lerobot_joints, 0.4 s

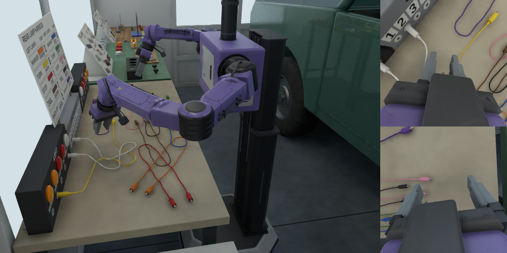R joints 106 110 82 136 -72 -92 54, 400 -410 120, 42 0 -91, 0 -100 0, 94. L joints 78 52 102 104 -72 -76 14, 558 127 81, 27 -42 -87, -84 -54 0, 30. Torso joints 713. Base. Camera 423 1214 626, -16 -87 -46, -98 18 0
{"right_j1.pos": 106.3, "right_j2.pos": 110.1, "right_j3.pos": 82.4, "right_j4.pos": 135.6, "right_j5.pos": -72.1, "right_j6.pos": -91.6, "right_j7.pos": 53.8, "right_grip.pos": 100, "left_j1.pos": 77.9, "left_j2.pos": 51.6, "left_j3.pos": 101.9, "left_j4.pos": 103.7, "left_j5.pos": -72.0, "left_j6.pos": -75.8, "left_j7.pos": 14.4, "left_grip.pos": 32, "t1.pos": 712.6, "forward.pos": 0.0, "left.pos": 0.0, "turn_left.pos": 0.0}

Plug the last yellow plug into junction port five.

{"right_j1.pos": 106.3, "right_j2.pos": 110.1, "right_j3.pos": 82.4, "right_j4.pos": 135.6, "right_j5.pos": -71.9, "right_j6.pos": -91.6, "right_j7.pos": 53.7, "right_grip.pos": 100, "left_j1.pos": 76.5, "left_j2.pos": 34.5, "left_j3.pos": 102.2, "left_j4.pos": 95.0, "left_j5.pos": -68.3, "left_j6.pos": -79.1, "left_j7.pos": 1.9, "left_grip.pos": 32, "t1.pos": 712.2, "forward.pos": 0.1, "left.pos": 0.0, "turn_left.pos": 0.0}
